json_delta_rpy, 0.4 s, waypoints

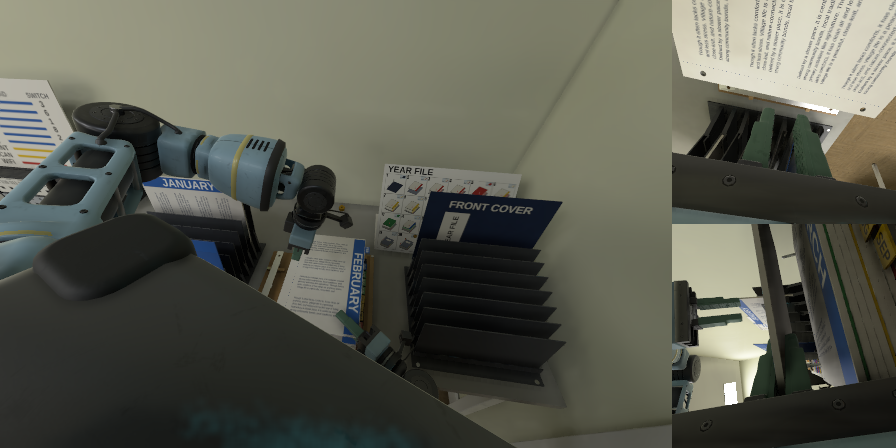R 323 153 114, 29 96 0, 1 0 -100, 5. L 379 311 208, -11 27 -96, -93 -37 0, 21. Base. Head 30 45. Camera 102 41 681, 61 35 -71, 50 -87 0

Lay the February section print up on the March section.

{"right": {"position": {"x": -1.6, "y": 1.0, "z": -6.4}, "rotation": {"roll": 0.7, "pitch": -0.2, "yaw": 0.5}, "grip": 0.00}, "left": {"position": {"x": -0.1, "y": -0.1, "z": 0.1}}}
